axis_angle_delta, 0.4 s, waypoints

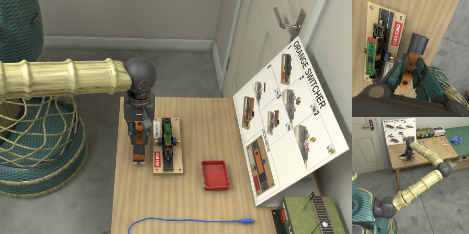R 700 -420 878, -1 0 -100, -97 -23 1, 22. Camera 871 -1079 1715, -7 67 -74, 98 18 7

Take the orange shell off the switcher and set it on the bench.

position: -0.1 0.1 -1.7; rotation: 0.15 -0.75 -0.64 0.3; gripper: 0.1
